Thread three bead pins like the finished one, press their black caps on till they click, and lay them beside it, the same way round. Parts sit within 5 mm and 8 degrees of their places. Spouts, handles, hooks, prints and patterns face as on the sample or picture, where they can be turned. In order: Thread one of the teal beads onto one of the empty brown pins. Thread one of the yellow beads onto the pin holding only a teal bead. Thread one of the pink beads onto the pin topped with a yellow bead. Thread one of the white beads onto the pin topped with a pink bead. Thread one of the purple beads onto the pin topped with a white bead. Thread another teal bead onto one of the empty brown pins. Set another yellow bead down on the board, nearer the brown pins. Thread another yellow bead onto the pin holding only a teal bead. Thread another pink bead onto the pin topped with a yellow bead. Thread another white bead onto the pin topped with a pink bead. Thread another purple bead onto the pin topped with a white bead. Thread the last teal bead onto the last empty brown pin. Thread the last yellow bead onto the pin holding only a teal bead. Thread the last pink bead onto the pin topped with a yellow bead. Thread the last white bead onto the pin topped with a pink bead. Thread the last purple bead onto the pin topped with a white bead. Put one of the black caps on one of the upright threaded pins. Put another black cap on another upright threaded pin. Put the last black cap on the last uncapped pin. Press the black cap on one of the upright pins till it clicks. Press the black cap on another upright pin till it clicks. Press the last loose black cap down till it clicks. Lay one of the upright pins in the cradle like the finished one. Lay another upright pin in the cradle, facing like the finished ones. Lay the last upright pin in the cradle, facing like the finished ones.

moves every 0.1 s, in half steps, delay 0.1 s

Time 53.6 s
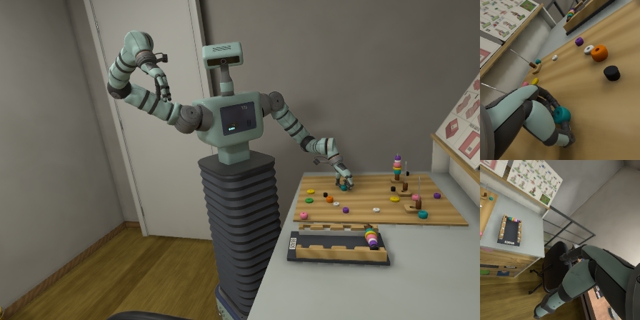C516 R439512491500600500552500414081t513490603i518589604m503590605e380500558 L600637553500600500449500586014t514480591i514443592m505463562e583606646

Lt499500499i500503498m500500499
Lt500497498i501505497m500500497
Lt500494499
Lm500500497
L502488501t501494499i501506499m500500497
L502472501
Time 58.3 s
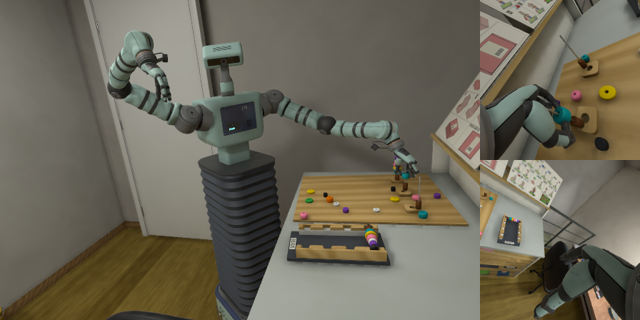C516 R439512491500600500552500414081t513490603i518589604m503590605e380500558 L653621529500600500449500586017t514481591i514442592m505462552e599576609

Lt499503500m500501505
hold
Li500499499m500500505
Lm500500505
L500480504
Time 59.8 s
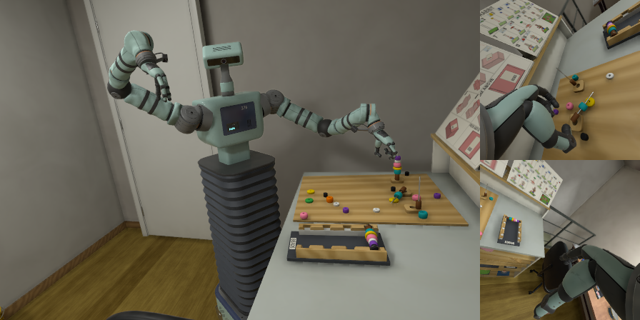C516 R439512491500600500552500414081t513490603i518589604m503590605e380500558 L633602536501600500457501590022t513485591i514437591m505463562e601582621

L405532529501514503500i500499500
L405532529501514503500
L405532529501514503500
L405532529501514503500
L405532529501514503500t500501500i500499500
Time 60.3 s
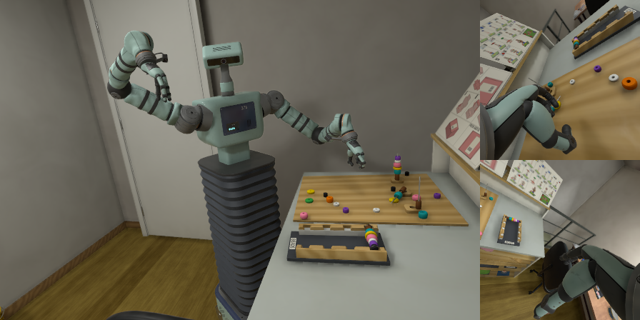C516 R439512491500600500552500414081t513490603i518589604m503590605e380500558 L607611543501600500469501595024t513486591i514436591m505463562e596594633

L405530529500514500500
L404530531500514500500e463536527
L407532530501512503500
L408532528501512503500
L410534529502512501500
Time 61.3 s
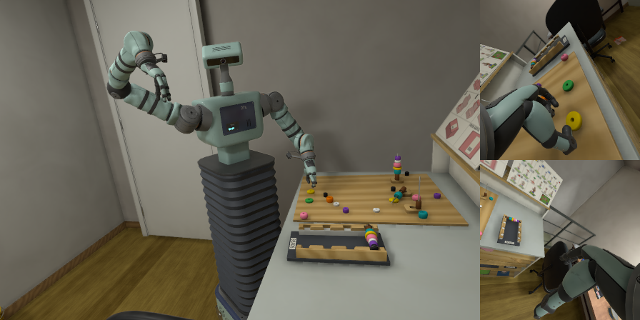C516 R439512491501600500552500414081t513490603i518589604m503590605e380500558 L564630556500600500489500599025t513487591i514435591m505463562e578609647

hold
hold
hold
hold
L501512503500502500500
L502528504
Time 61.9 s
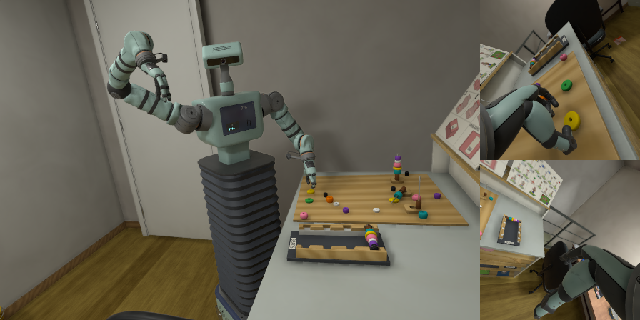C516 R439512491500600500552500414081t513490603i518589604m503590605e380500558 L564631556500600500489500599025t513487591i514435591m505463562e577609648

L502532504
L501528503t500497500i500503500
L500516500t500495500i500505500
hold
Lt501497500i501505500
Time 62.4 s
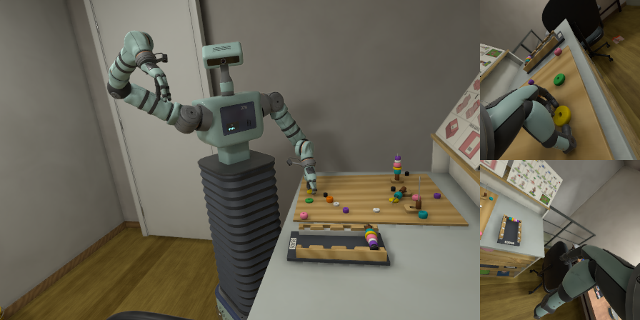C516 R439512491500600500552500414081t513490603i518589604m503590605e380500558 L564638556500600500490500599022t513485591i514437591m505463562e576610650

L501498503t501500500i500502500
Lt500501499
Lt499498499i500503499m500500498
L502494501t500496499i501505498m500500497
L504478500
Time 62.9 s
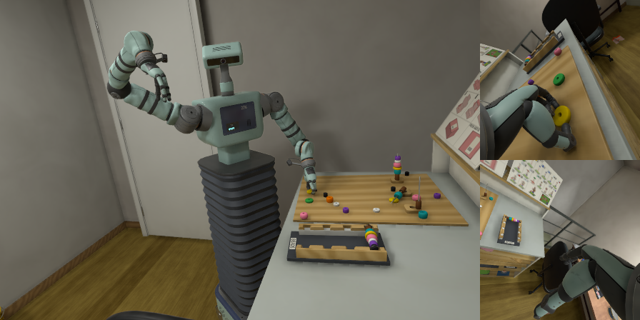C516 R439512491500600500552500414081t513490603i518589604m503590605e380500558 L564638556500600500490500599019t514484590i514440591m505463562e576610650

L513460498t501494498i501507498m500500497
L539450489500496500500
L568446480500490500500t500494499m500500497
L587452476500490500500
L594458473500490500500m500500497
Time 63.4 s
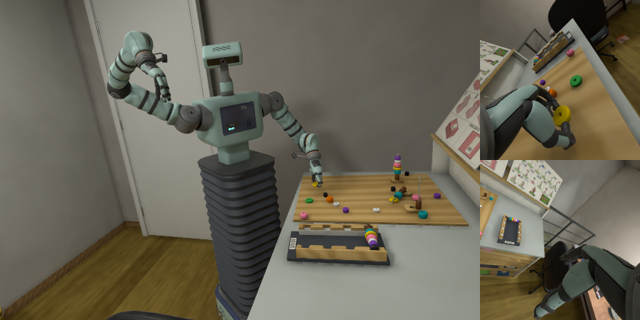C516 R439512491501600500552499414081t513490603i518589604m503590605e380500558 L573628553500600500486500599017t514482590i514441591m505463558e582607646

L595460474500490500500
L595462474500490500500
L593462474500490500500m500500498e529470468
L593462474499490497500
L594462473499490497500
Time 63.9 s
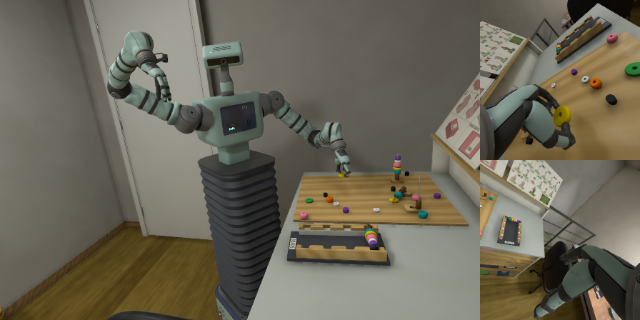C516 R439512491500600500552500414081t513490603i518589604m503590605e380500558 L599618545499600500477499597017t514482591i514441591m505463554e593597638

L594462473498490499500
L594462475498490499500
L594462475499490497500
L594462473499490497500
L594462473498490499500
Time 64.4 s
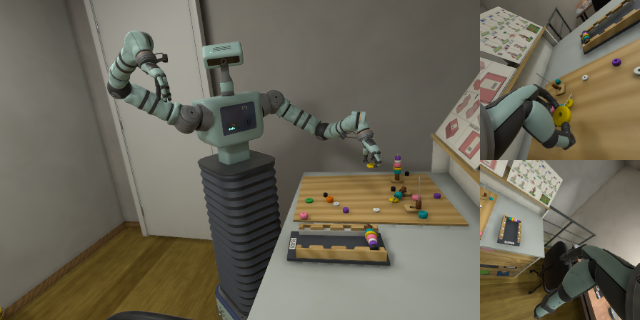C516 R439512491500600500552500414081t513490603i518589604m503590605e380500558 L626608537500600500468500595017t514482591i514441591m505463553e600586627

L593462474499490497500
L587464476499490497500
L568472480499492497500
L547480489501494498500
L524488496
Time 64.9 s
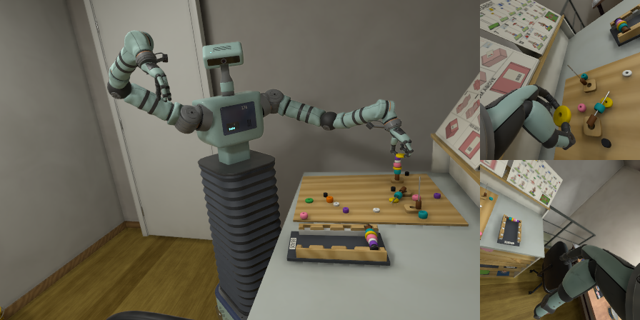C516 R439512491500600500552500414081t513490603i518589604m503590605e380500558 L650599530499600500460500592017t514482591i514441591m505463553e603570612

L505494499499498497500
L499498502
hold
hold
hold
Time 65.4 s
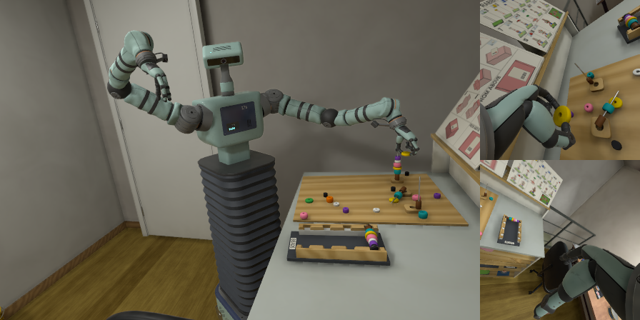C516 R439512491500600500552500414081t513490603i518589604m503590605e380500558 L653598529500600500458500591017t514482591i514441591m505463553e603567609

L491508506
L481518512
L467534520
L457548525
L449558530
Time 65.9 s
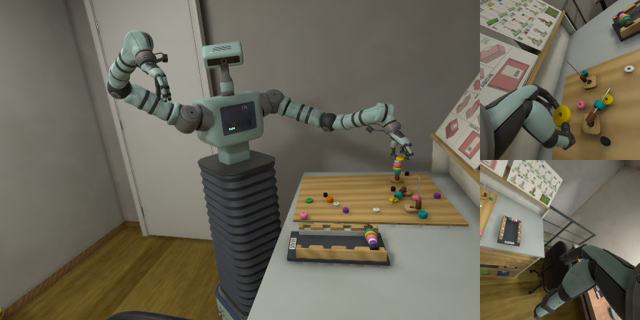C516 R439512491500600500552500414081t513490603i518589604m503590605e380500558 L647604532500600500458500591017t514482591i514441591m505463553e603573614

L445564532
L446568531
L450568528
L458568524
L467566520
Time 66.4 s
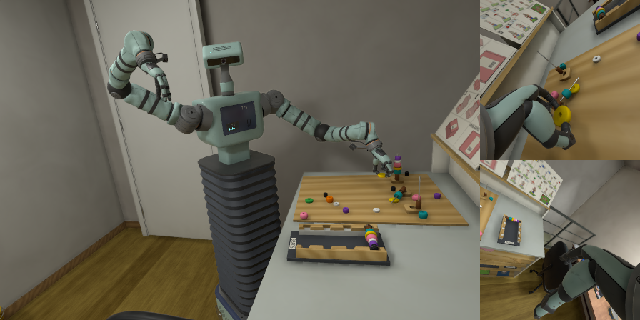C516 R439512491500600500552500414081t513490603i518589604m503590605e380500558 L633623539500600500458500591017t514482591i514441591m505463553e598589627

L481556512
L495546504
L501536503
L499524502t500496499i501505499m500499499
L499510502t500499500i500502500m500499500
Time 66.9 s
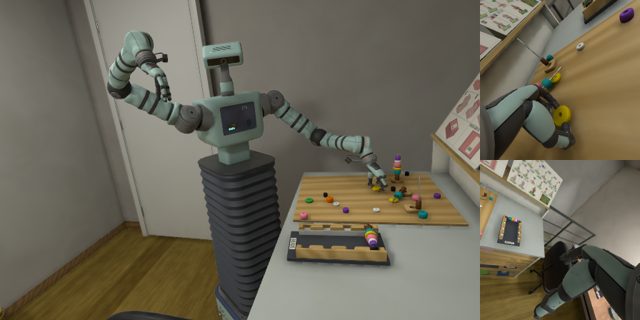C516 R439512491500600500552500414081t513490603i518589604m503590605e380500558 L630637541500600500458500591017t514482591i514441591m505463553e594595631

Lt500501500i500499500m500501500
L501498503t500502500m500501501
Lt500502500i500498500
Lt500503500i500498500
Lt498505500i499494500m500500501
Lt499504500i499495500m500500505
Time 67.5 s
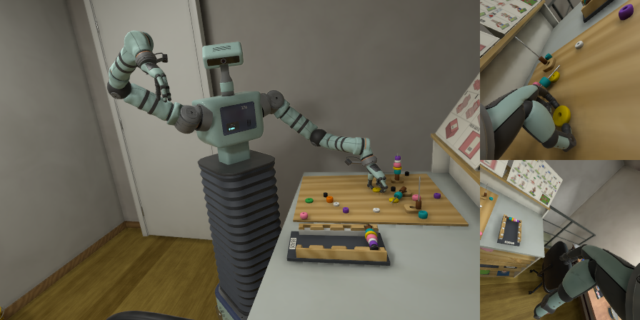C516 R439512491500600500552500414081t513490603i518589604m503590605e380500558 L630638541500600500458500591021t514484591i514439592m505463554e593595630

Lt500502500
Li500499500m500500505
Lm500500504
Lm500500504
hold
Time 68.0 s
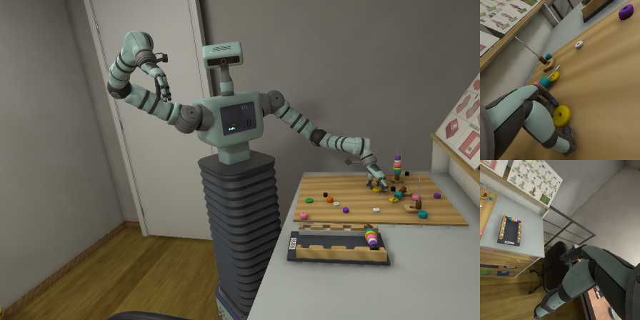C516 R439512491500600500552500414081t513490603i518589604m503590605e380500558 L630638541500600500458500591026t513488591i513434591m505464560e593595630

hold
L499478502
L499452502
L499426502
L499404502e518478497
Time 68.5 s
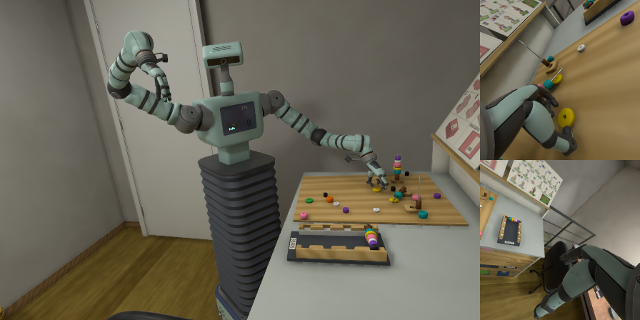C516 R439512491500600500552500414081t513490603i518589604m503590605e380500558 L630633541500600500458500591026t513488591i513434592m505464562e594594631

L501394503
L501392503
L501394503
L499398502
L499418502
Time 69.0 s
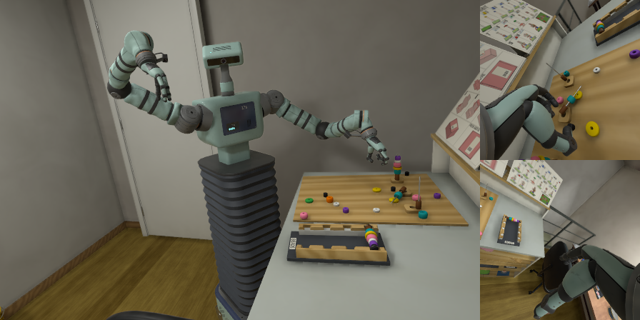C516 R439512491500600500552500414081t513490603i518589604m503590605e380500558 L630606541500600500458500591026t513488591i513434592m505464562e601585629

L501444503
L501470503
hold
hold
L499498502
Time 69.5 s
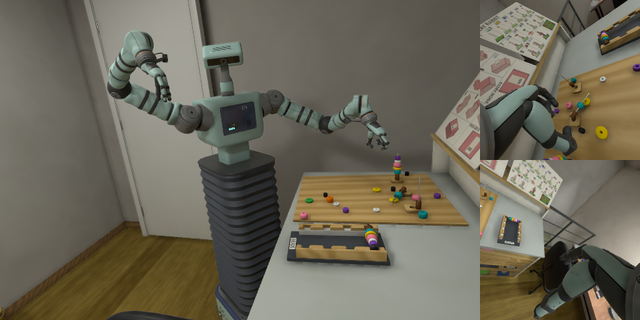C516 R439512491500600500552500414081t513490603i518589604m503590605e380500558 L630593541500600500458500591026t513488591i513434592m505464562e604579627

B501499499
B507493490
B517482475
B525473463
B528470458
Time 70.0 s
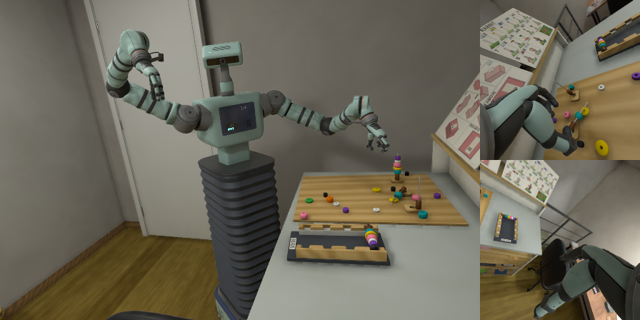C516 R432510490500600499547499412081t513490603i518589604m503590605e377500557 L625593530500600499463501593026t513488591i513434592m505464562e603579618

B525473463
B516483477
B508492489
B512491485
B523483471
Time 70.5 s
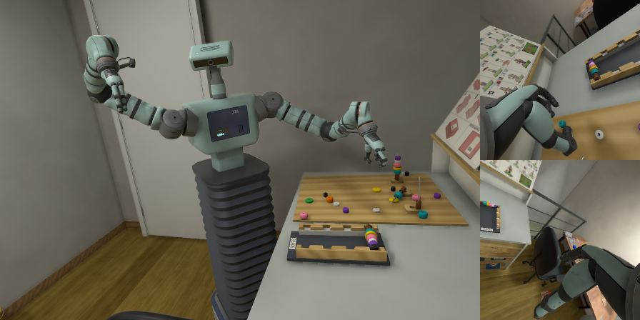C516 R412513477501600500538500408081t513490603i518589604m503590605e366500555 L609593498501600501473500596026t513488591i513434592m505464562e598579590

B532475457
B538470450
B539469451
B533473459
B522482472
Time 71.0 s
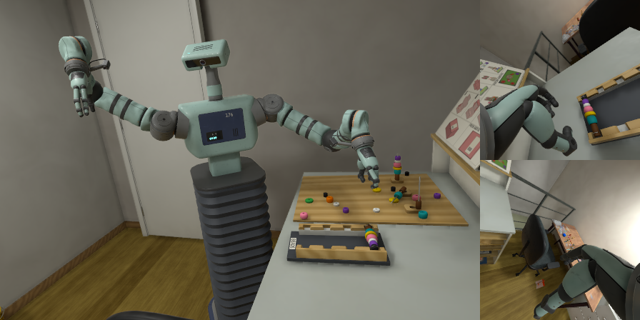C516 R386514465501600501522501402081t513490603i518589604m503590605e354500551 L583594453500600501489499599026t513488591i513434592m505464562e588579549

B509493488
hold
hold
hold
hold
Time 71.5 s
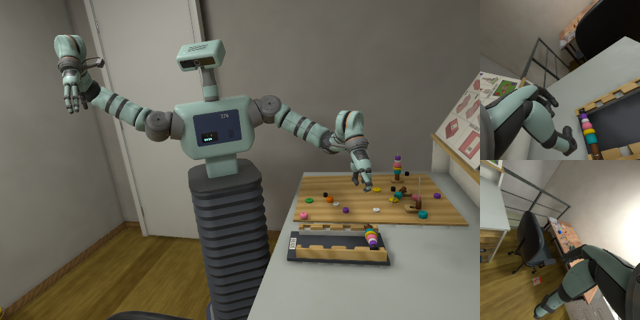C516 R384510472500600498519498402081t513490603i518589604m503590605e350499553 L580592452500600499492501600026t513488591i513434592m505464562e584580539

hold
hold
hold
hold
hold
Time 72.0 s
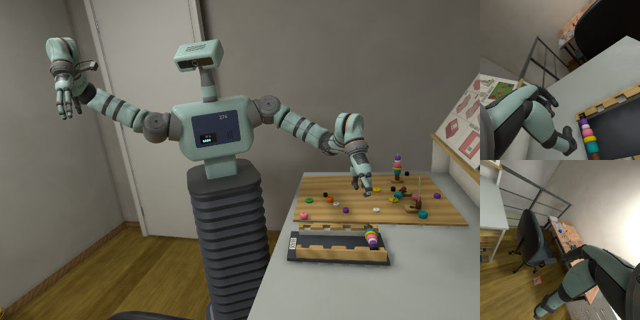C516 R381513466501600500519500402081t513490603i518589604m503590605e350500551 L577593447500600500492500600026t513488591i513434592m505464562e584579537

hold
Lt500501502i499497504
Lt501506510i499490511
Lt502515512i499482512
R497498501 Lt500520509i501482507
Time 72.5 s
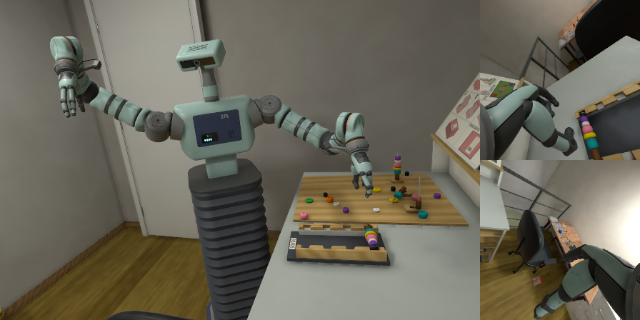C516 R382512467500600500519500402081t513490603i518589604m503590605e350500551 L578593448500600500492500600034t514491597i512426600m505464562e584579538

Li501489502
Li501495500
Lt499503500
Lt499502500
L502498501t499493501i500502501
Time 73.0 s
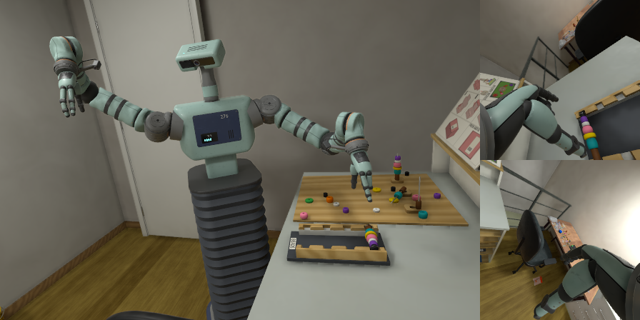C516 R382512468500600500519499402081t513490603i518589604m503590605e350500551 L578593448500600500492500600060t513510603i513411604m505464562e584579538

L509500512502498497500t500487501i500507501
L517504529503494490500t500485501i500512501
L532508552505490484500t500488500i500512501
L545510569507488481500t500489500i500512500
L549512577510486480500t500487500i500512500
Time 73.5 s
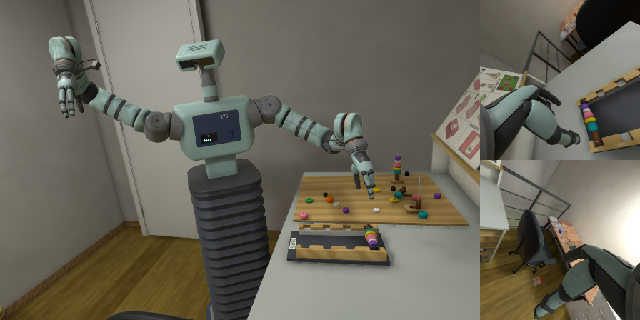C516 R381512467500600500519500402081t513490603i518589604m503590605e350500551 L584595456509600503487498599037t513494605i513424606m505464562e587580543

L552516576511486478500t500493500i500511500
L552516576512486477500i500511500
L550514575512484477500t500498500i500505500
L550514575509484477500t500498500i500504500e516498559
L552516576509486477500t500496500
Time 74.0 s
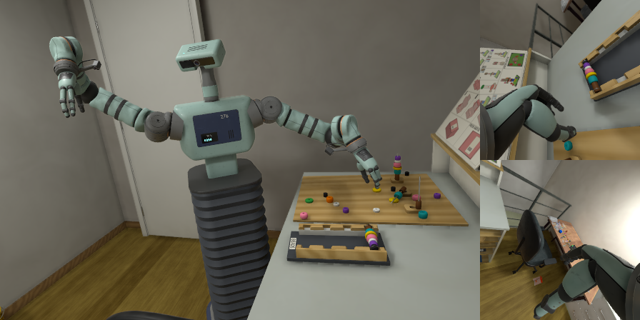C516 R382512467500600500519500402081t513490603i518589604m503590605e350500551 L598599477528595515472493596021t513485605i513439606m505464562e594579560

L551516578511486478500t500499499i500503499
L551514578510486480500t500494499i500507499m500500499
L555516575509488482500t500498500i500502500m500499500
L556518574509488482500t500495499i500504499m500500499
L555518571510488480500t500501500i500497500m500500501
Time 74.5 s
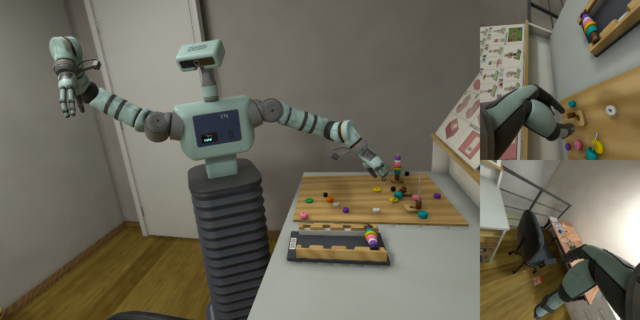C516 R382512468500600500519500402081t513490603i518589604m503590605e350500551 L614604499543586527459492591014t513480604i513444605m505463562e597577578

L557520567508486479500
L559522564509484477500
L559524557511484474500
L555524545511484474500
L552522534511484474500
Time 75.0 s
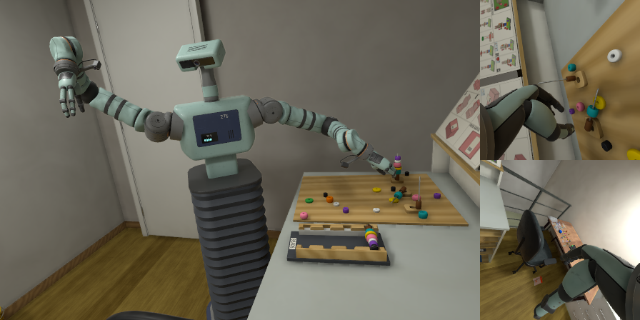C516 R382512468500600500519499402081t513490603i518589604m503590605e350500551 L631611517556572541445495583015t513481604i513441605m505464563e597574592

L553524525511486478500
L554528519509488482500
L547534515505490484500
L537538513505494489500
L521536508
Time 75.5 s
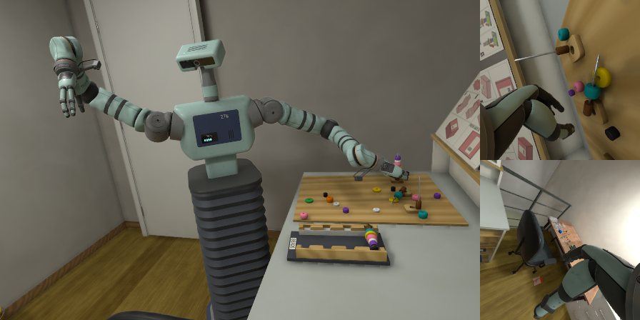C516 R382512467500600500519500402081t513490603i518589604m503590605e350500551 L645619523562558553435500576016t513481604i513441605m505464563e596577590

L505532503499500497500
L499518502
L498502499500500500500
hold
L499496502
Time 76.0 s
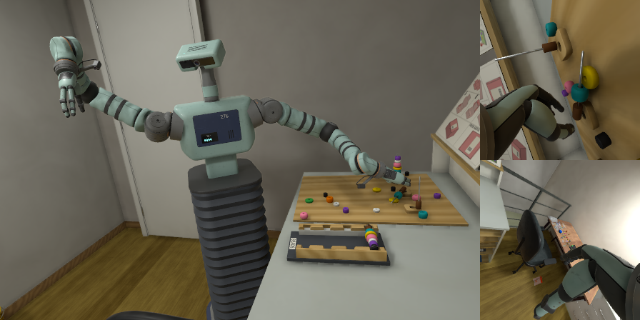C516 R382512468500600500519500402081t513490603i518589604m503590605e350500551 L647625524562556554434500576016t513481604i513441605m505464563e595580589

L499498502
L497504498
L494512494
L496516495
L497516498
L497516501
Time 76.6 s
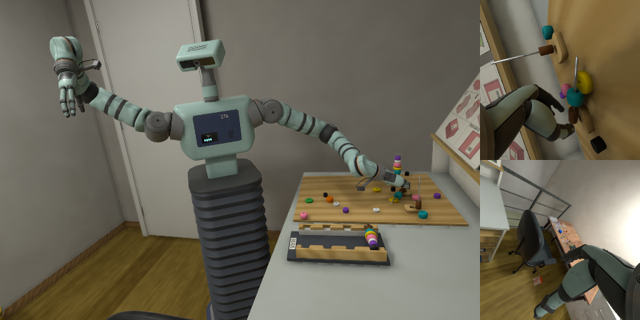C516 R382512468500600500519500402081t513490603i518589604m503590605e350500551 L646628523562556554434500576016t513481604i513441605m505464563e594581588

L499514502
L500506500
L500500500
hold
Lt500498500i500501500
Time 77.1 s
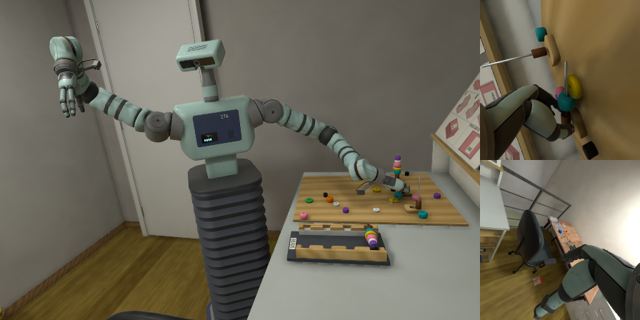C516 R382512468500600500519500402081t513490603i518589604m503590605e350500551 L646631523562556554434500576015t513480604i513441605m505464563e593583587

L499498502t500496500i500503500
hold
Lt500496500i500503500
Lt500497500i500503500
Lt500497500i500503500
Lt500497500i500503500
Lt500497500i500504500
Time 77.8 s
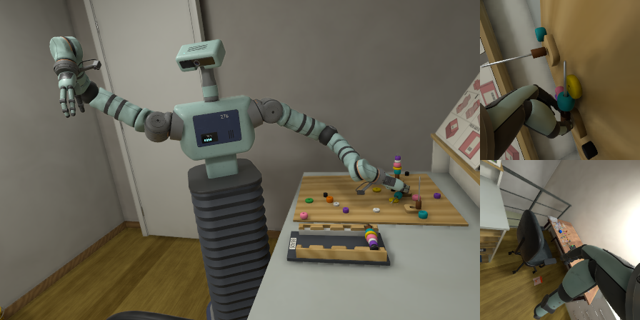C516 R382512468500600500519500402081t513490603i518589604m503590605e350500551 L646631523562556554434500576007t513475604i513446605m505464563e593583587

Lt500501500i499500500
Lt501489497i502511497m500500498
Lt502477491i504522490m500500497
Lt504470485i506529484
Li505528485m500500497
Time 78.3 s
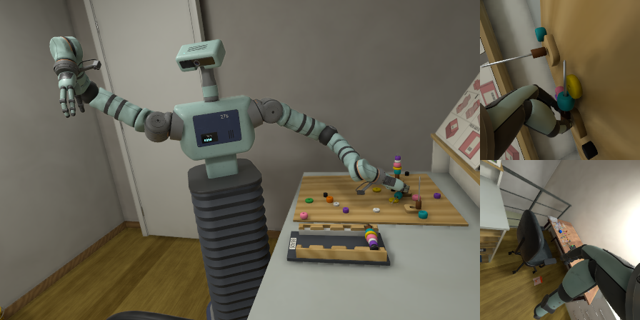C516 R382512468500600500519500402081t513490603i518589604m503590605e350500551 L646631523562556554434500576004t513473604i513449605m505463561e593583587

Lt504470485i506528485m500500497
hold
Lt503471486m500500497
hold
hold
Lm500500498
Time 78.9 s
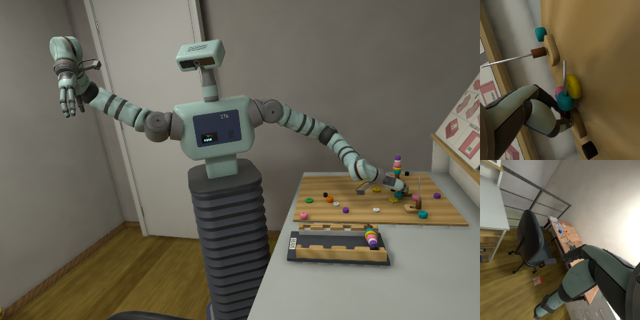C516 R382512468500600500519500402081t513490603i518589604m503590605e350500551 L646631523562556554434500576003t513472604i513449605m505463556e593583587

hold
L498498499
Lm500499498
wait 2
L499488502495496501500e503492502
L499480502488494504500
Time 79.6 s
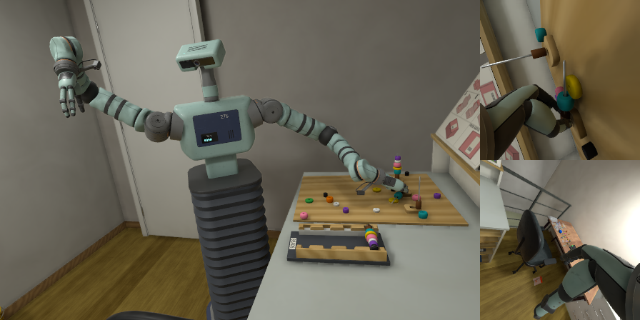C516 R382512468500600500519500402081t513490603i518589604m503590605e350500551 L646631523562557554434500575004t513472604i513449605m506462553e593583587

L502480501480492509500
L501484503474490512500
L501484503471488513500
L502482504471488513500
L502484504471488513500
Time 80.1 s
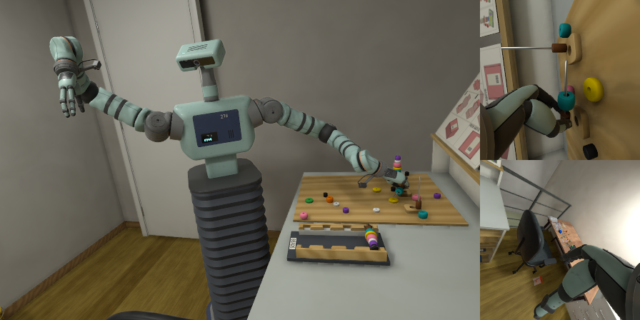C516 R382512468500600500519500402081t513490603i518589604m503590605e350500551 L646627523551574545427509568004t513472604i513449605m506462553e594581590

L502486504472488511500
L504488505472488511500
L503492507471488513500
L503494507471490513500e498496522
L505496508472490511500
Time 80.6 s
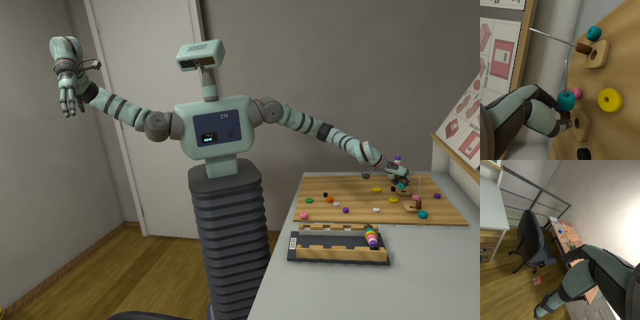C516 R382512468500600500519500402081t513490603i518589604m503590605e350500551 L646625523536589527418517555004t513472604i513449605m506462553e593581596

L505496508472488511500
L503496507471488513500
L505496508471488513500
L505498508471488513500
L505498508471488513500
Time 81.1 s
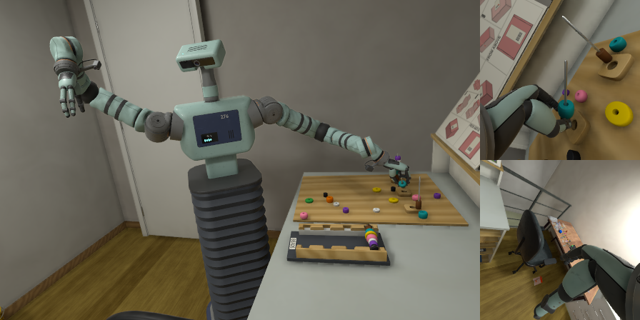C516 R382512468500600500519500402081t513490603i518589604m503590605e350500551 L647625525523597504410520540004t513472604i513449605m506462553e591582602

L505498508472488511500
L505498508472488511500
L503498507469488512500
L503498507469488512500
L505498508471490513500e485506517
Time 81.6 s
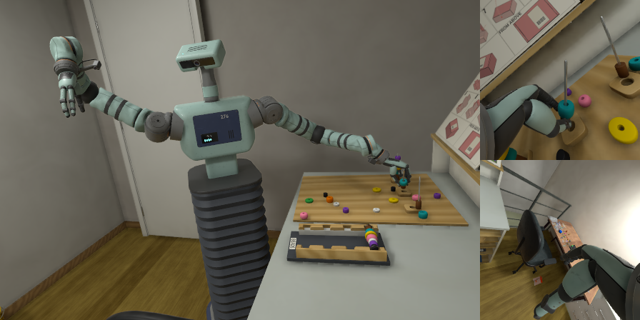C516 R382512468500600500519500402081t513490603i518589604m503590605e350500551 L648625526512597478404518524004t513472604i513449605m506462553e586585607

L504500509472490511500e486506515
L502500508472488511500
L503500507471488513500
L503500507471488513500
L503500507471488513500
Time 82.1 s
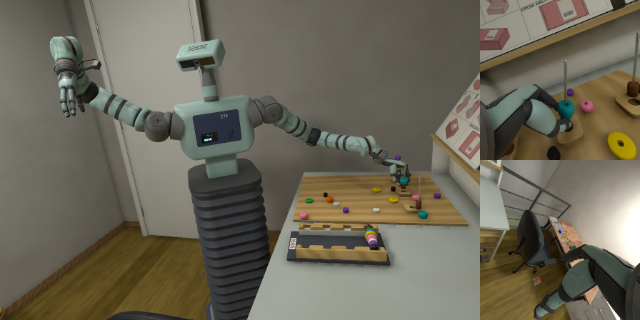C516 R382512468500600500519499402081t513490603i518589604m503590605e350500551 L649626527505588453401510509004t513472604i513449605m506462553e582588610

L503500507471488513500
L504500505475490511500
L504498505478492510500
L501500503485494505500
hold
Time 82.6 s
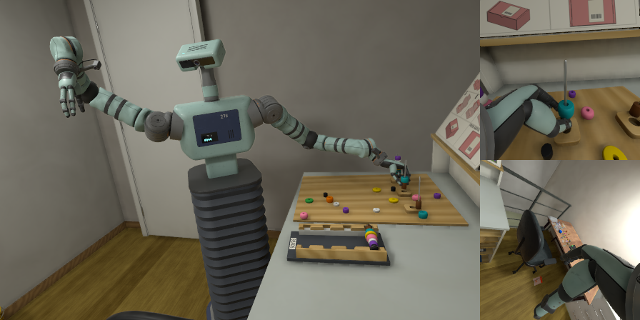C516 R382512468500600500519499402081t513490603i518589604m503590605e350500551 L650626528501575433400500498004t513472604i513449605m506462553e577592612

L498496499500500500500
hold
L500498500
hold
L500504500501500498500
L498512499500500496500
